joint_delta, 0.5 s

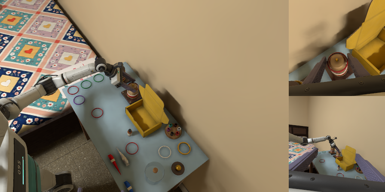R joints 24 26 25 128 -75 88 -20, 394 -165 1126, 36 93 -7, 93 -36 0, 128. L joints 49 47 -26 68 -118 63 -14, 693 432 867, 67 -16 -72, -23 -97 0, 71. Torso joints 292. Base. Camera 438 -319 1871, 24 53 -81, 94 -32 7

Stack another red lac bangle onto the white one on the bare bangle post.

L464488496476503449477512
